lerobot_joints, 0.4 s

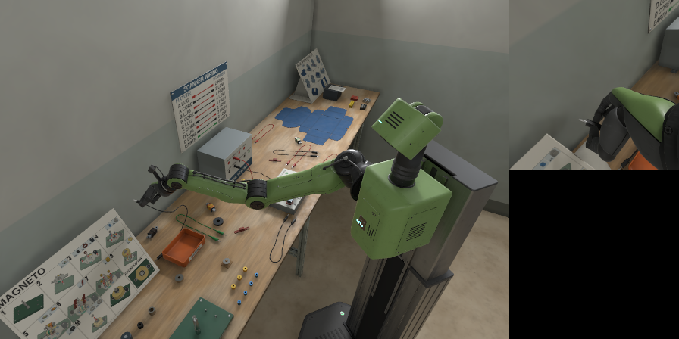R joints 55 27 59 -75 108, 738 -481 239, 79 13 -59, -14 -91 -39, 1, tips 18 35 105, 19 56 107, 6 45 63, -10 43 56. Torso joints 707. Base. Camera 653 483 1059, -28 -74 -61, -93 37 -1
{"j1.pos": 55.5, "j2.pos": 27.5, "j3.pos": 59.1, "j4.pos": -74.9, "j5.pos": 107.8, "grip.pos": 1, "thumb_x.pos": 18.2, "thumb_y.pos": 35.4, "thumb_z.pos": 105.4, "index_x.pos": 19.4, "index_y.pos": 56.5, "index_z.pos": 107.3, "middle_x.pos": 6.2, "middle_y.pos": 45.4, "middle_z.pos": 62.9, "ring_x.pos": -10.1, "ring_y.pos": 43.4, "ring_z.pos": 56.0, "t1.pos": 706.7, "forward.pos": 0.0, "left.pos": 0.0, "turn_left.pos": 0.0}

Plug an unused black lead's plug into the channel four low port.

{"j1.pos": 52.5, "j2.pos": 27.7, "j3.pos": 68.3, "j4.pos": -76.4, "j5.pos": 125.7, "grip.pos": 0, "thumb_x.pos": 18.8, "thumb_y.pos": 42.0, "thumb_z.pos": 102.6, "index_x.pos": 20.3, "index_y.pos": 49.3, "index_z.pos": 103.5, "middle_x.pos": 6.2, "middle_y.pos": 45.5, "middle_z.pos": 63.0, "ring_x.pos": -10.1, "ring_y.pos": 43.5, "ring_z.pos": 56.0, "t1.pos": 706.7, "forward.pos": 0.0, "left.pos": 0.0, "turn_left.pos": 0.0}
